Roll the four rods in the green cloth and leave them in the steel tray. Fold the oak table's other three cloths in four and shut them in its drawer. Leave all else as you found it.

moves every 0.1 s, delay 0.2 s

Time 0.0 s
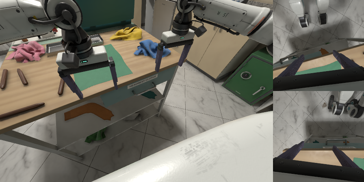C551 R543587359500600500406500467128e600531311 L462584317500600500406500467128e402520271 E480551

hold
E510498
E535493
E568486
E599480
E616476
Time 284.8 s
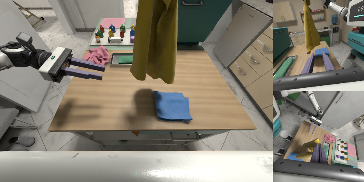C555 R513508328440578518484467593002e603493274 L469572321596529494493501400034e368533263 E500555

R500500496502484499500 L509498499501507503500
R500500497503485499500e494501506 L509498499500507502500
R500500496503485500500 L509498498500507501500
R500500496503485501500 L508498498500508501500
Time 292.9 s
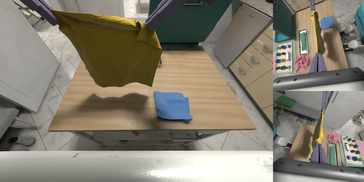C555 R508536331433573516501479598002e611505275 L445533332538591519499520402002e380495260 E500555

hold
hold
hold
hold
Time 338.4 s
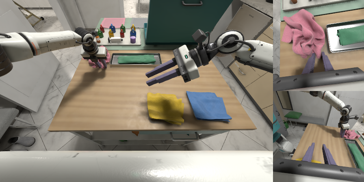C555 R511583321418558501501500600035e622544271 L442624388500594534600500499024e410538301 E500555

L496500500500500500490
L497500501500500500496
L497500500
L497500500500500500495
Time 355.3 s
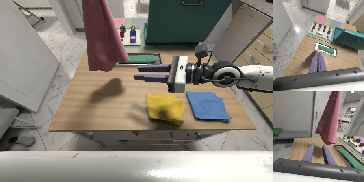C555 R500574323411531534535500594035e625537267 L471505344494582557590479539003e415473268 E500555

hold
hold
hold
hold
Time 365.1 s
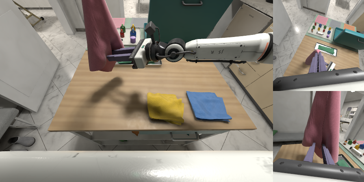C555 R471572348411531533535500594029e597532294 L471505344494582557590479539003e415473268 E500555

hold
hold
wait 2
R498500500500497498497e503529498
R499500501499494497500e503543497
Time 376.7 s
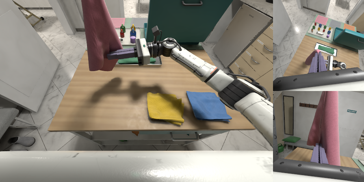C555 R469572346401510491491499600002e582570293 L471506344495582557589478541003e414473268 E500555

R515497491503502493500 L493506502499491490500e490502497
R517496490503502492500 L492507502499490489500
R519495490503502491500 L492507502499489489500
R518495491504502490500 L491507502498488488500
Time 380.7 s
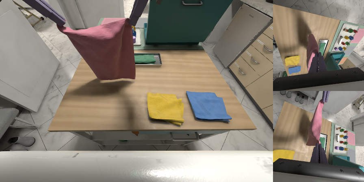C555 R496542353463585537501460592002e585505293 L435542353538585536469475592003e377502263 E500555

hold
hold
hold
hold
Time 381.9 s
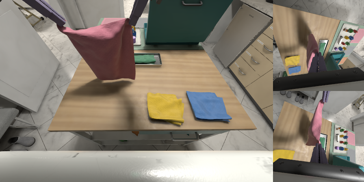C555 R496542353463585537501460592002e585505293 L435542353538585536469475592003e377502263 E500555

hold
hold
hold
hold
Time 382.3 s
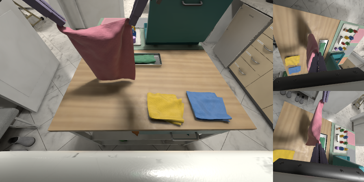C555 R496542353463585537501460592002e585505293 L435542353538585536469475592003e377502263 E500555

L499499500498497498500
R501499500 L498499500496494496500
L497500500494492494500
R501499500 L496499500494490493500
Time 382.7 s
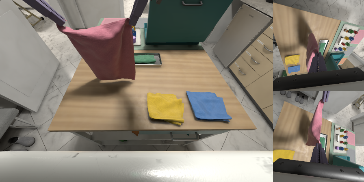C555 R496542353463585537501461592002e585505293 L435541353539585535464478591003e377502263 E500555

R501499500 L497499500493489493500
R501498500 L497499500493489493500
L497499500493489493500
R501499500 L496499500493489493500
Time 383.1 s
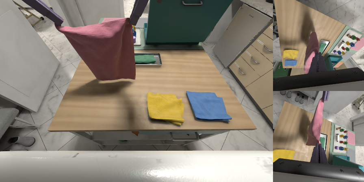C555 R497541353463585537501460592002e585505293 L433541353542584533448493585003e377502264 E500555

R502499500 L497499500493489493500
L497499500493490494500
R501499500 L497499500494492495500
L498499500495494496500
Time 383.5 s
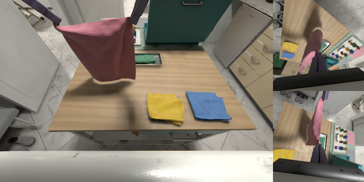C555 R497541353463585537501460592002e585505293 L432541353546584531435508576003e377502264 E500555

hold
L500500500499499499500
hold
hold
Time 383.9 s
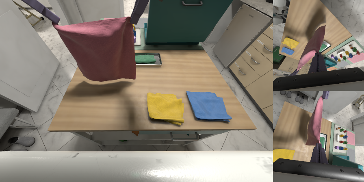C555 R498540353463585537501460592002e585504293 L431540353547583529431514571003e377502264 E500555

hold
hold
hold
hold
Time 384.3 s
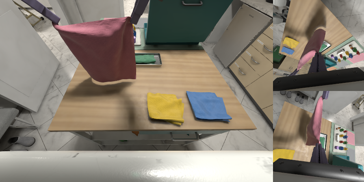C555 R498540353463585537501460592002e585504293 L431540353547583529431514571003e377502264 E500555

hold
hold
hold
hold
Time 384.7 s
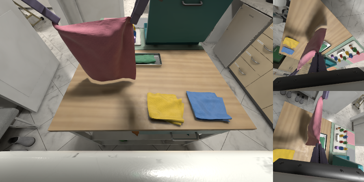C555 R498540353463585537501460592002e585504293 L431540353547583529431514571003e377502264 E500555

hold
hold
hold
hold
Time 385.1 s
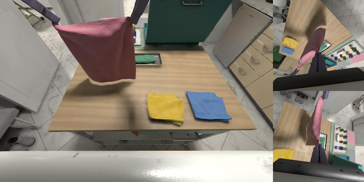C555 R498540353463585537501460592002e585504293 L431540353547583529431514571003e377502264 E500555

hold
hold
hold
hold
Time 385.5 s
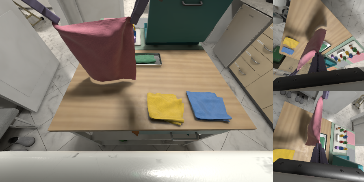C555 R498540353463585537501460592002e585504293 L431540353547583529431514571003e377502264 E500555

hold
hold
hold
hold
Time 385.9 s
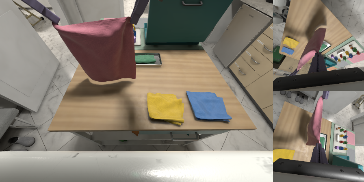C555 R498540353463585537501460592002e585504293 L431540353547583529431514571003e377502264 E500555

hold
hold
hold
hold
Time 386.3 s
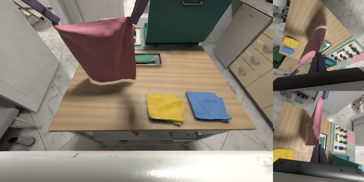C555 R498540353463585537501460592002e585504293 L431540353547583529431514571003e377502264 E500555

hold
hold
hold
hold
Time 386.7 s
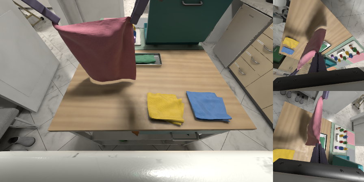C555 R498540353463585537501460592002e585504293 L431540353547583529431514571003e377502264 E500555

hold
hold
hold
hold
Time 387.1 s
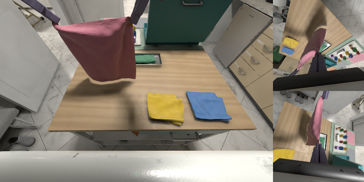C555 R498540353463585537501460592002e585504293 L431540353547583529431514571003e377502264 E500555

hold
hold
R500506498 L499506498
R499512495499500500500 L499512495
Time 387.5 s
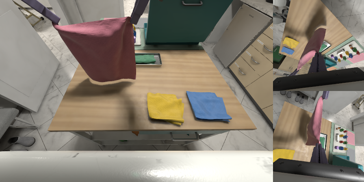C555 R498540353463585537501460592002e585504293 L431540353547583529431514571003e377502264 E500555

R498516493 L498516494501501500500
R498518492 L498518493
R499520492 L498520491500501501500
R499521491499500500500 L499521490500501501500
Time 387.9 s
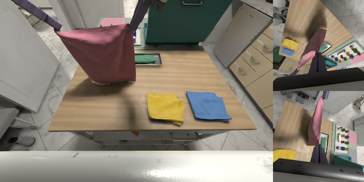C555 R497547350463586536501461592002e587507293 L431547351548583530432513572003e374506261 E500555

R499520490 L499520490501501500500
R499519489499500500500 L499519489501501500500
R500517487 L499517487500501501500e493507489
R501516485498500500500 L500516485500502501500e493506487
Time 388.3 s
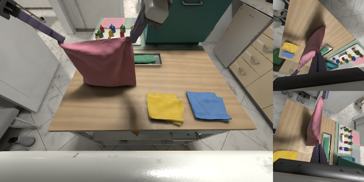C555 R496556345463586535501462593002e590510293 L430556346547583530433512573003e370511257 E500555

R501515482 L501515482500502501500e492510487
R501515480498500500500 L502515480500502501500e492515489
R502515478497500500500 L502515478499503501500e491518487
R503515476496500500500 L502514476499503501500
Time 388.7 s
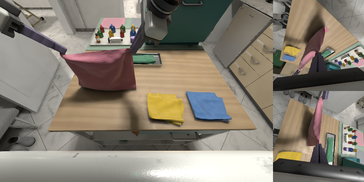C555 R496563338463587534501464593002e593512292 L430563338547583529435511575003e367516252 E500555

R503514475497500500500 L502514475499503502500
R503514474497499500500 L502513475499503502500
R503513474496499500500 L503513474499503501500
R502513475496500500500e504499497 L503513475499503501500
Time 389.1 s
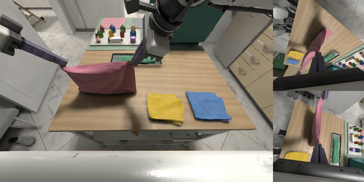C555 R497570327463588529501469595002e596514291 L431569328546585526438510578003e363523245 E500555

R502513476497500499500 L502513476498503502500
R503512477497500499500 L502512476498503502500
R503512477496500500500 L502512477499503501500
R503512477496500500500 L502512477498503501500
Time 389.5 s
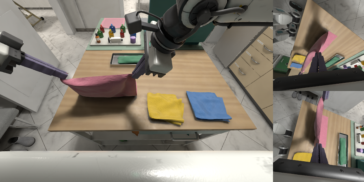C555 R498575316463589525501473596002e598514290 L432575317545586523441510580003e361530239 E500555

R502512477496500500500 L503512477498503501500
R502512476496500500500 L503512476498503501500
R503511476496500500500 L503512476497503501500
R503511477496500500500 L502511477497503502500
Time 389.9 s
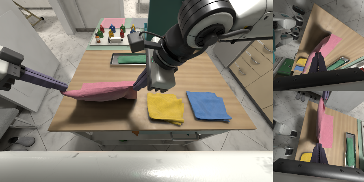C555 R499581305463591520501479598002e599516290 L433580306545587519444511582003e360537233 E500555

R503510479496500500500 L502510479498503502500
R503509481497500500500 L502509481498503501500
R502508484497500500500 L502508484498503501500
R502506488 L502506488498502501500
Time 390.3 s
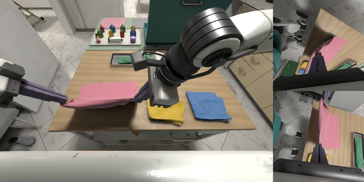C555 R500585296462591515501484599002e601518290 L434585297544589514448512584003e361541228 E500555

R501503493e500496499 L501504493
Re499495499
hold
hold
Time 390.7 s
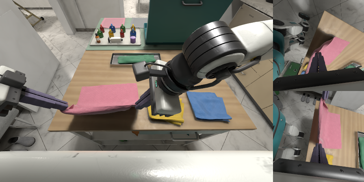C555 R501587293463592514501486599002e601517290 L435587293544589512449513585003e361543227 E500555

hold
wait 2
R500502506499500500500 L499501504499500500500
R500503511498500500500 L498503508
R499504515497500500500 L498505511498499500500
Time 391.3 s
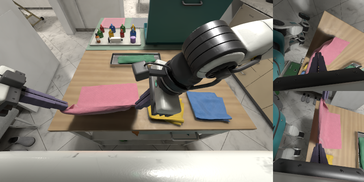C555 R501587293463592514501486599002e601518290 L435587294544589512449514585003e361542228 E500555

R499504517497500500500 L498505513497498500500
R499505519496500500500 L497505515497498501500
R498505521496500500500 L497506516497498501500
R498506521496500500500 L497507516496498501500
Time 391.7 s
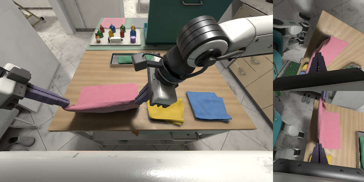C555 R500588300462592509501491600002e600521291 L434589299543590509448517583003e360536233 E500555

R498507522496500500500 L497508517496498501500
R499508523496500500500 L497509519496497501500
R498511524496500500500 L497511520495496501500
R498514526496500500500 L496513522494495501500
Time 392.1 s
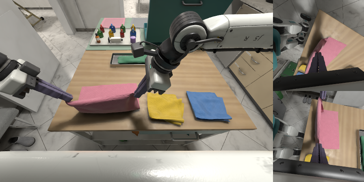C555 R499591309462593503501497600002e598525293 L433592306542591505445521581003e362530243 E500555

R498517528495500499500 L496515523493495501500
R498518527495500500500 L496517523493494502500
R498518526495500500500 L495517523493493503500
R498519525495501500500 L496518522493491503500
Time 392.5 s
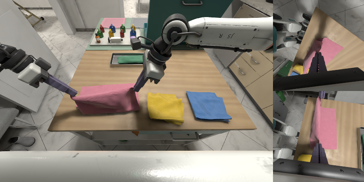C555 R498598321463593495500505600002e593531296 L431598316540591498439528574003e366524255 E500555

R498520525495501500500 L496520522493489504500
R499521523495500500500 L495521522492486505500
R498521522496500500500 L495521521492485505500
R498519521496500499500 L496520519493487505500e517497525
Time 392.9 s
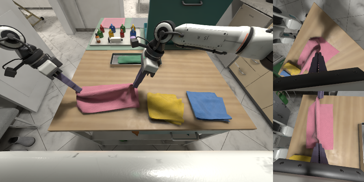C555 R498607332462592487501514599002e585538300 L430607326536593493427533560003e373522269 E500555

R499517518496500499500 L497518516493489505500e522490527
R500515515496501500500 L496515515495491506500e523488525
R500514514496501500500 L496512514497494505500e521490520
R499512512496500500500 L496511511497495505500e519493517
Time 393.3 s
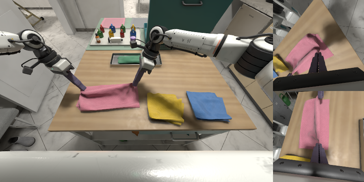C555 R497615340463591480500522598002e575544302 L429615334531594489415533541003e382520280 E500555

R499511510497500500500 L496511509498496504500e517495515
R500509509497500500500 L498510508498497504500
R501507507498500499500 L498507506498498503500
R501504504 L498504503499499502500
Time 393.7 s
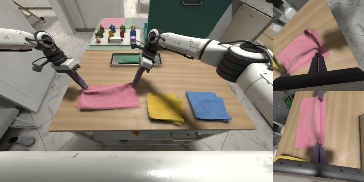C555 R497620345462589474500528596002e565548303 L428620339526596487410529534004e390518287 E500555

hold
hold
hold
R501501501500501500524 L499500499500500500526
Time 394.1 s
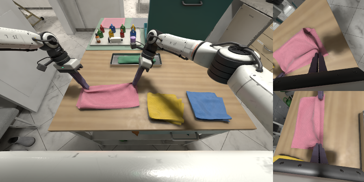C555 R496622347462589473500529596002e563549303 L428622341524596486409527532004e391519288 E500555

hold
hold
hold
hold
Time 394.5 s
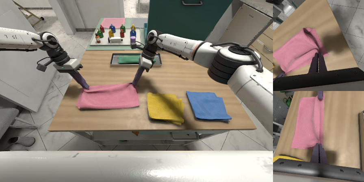C555 R497622347462589473501529596002e563549303 L427621341524596486409528531011e391519288 E500555

hold
L500500500
hold
hold
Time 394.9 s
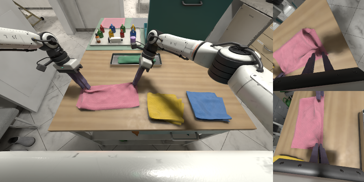C555 R497622347462589473501529596025e563549303 L427621341524596486409527532030e391519288 E500555

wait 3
R501497502500500500505 L498495502500502500505
R503492504500500500509 L495490503501503500510
R503487505 L493486505501504499500e495500496
R504485505500500500505 L492484505501505499505e493504495
